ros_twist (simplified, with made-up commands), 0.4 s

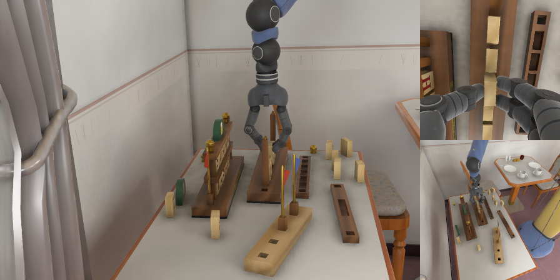R 664 -498 97, -2 0 -100, -95 31 2, 13, tips 0 -18 176, 15 17 178, -15 17 177. Base. Camera 978 855 541, -10 -95 -29, -99 12 -5

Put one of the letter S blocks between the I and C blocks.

twist: {linear: {x: 0.000, y: 0.001, z: -0.010}, angular: {x: 0.00, y: 0.00, z: 0.00}}
gripper: {position: 0.000}
thumb: {thumb_x: 0.000, thumb_y: 0.000, thumb_z: 0.000}
index: {index_x: 0.000, index_y: 0.000, index_z: 0.000}
middle: {middle_x: 0.000, middle_y: 0.000, middle_z: 0.000}
cmd_vel: {linear: {x: 0.000, y: 0.000}, angular: {z: 0.000}}
